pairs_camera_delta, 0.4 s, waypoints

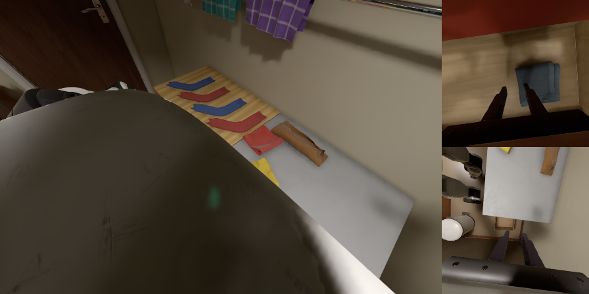R 475 188 193, 11 50 86, 77 -59 25, 34. L -230 89 928, 6 55 83, 63 62 -46, 46. Base. Head 50 55. Camera 1298, 0 -57 -82

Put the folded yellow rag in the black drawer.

L: position x=-11 y=-20 z=-10 rotation rx=+2.7 ry=-1.7 rz=+1.2 | head pan=-0.1 tilt=+0.0
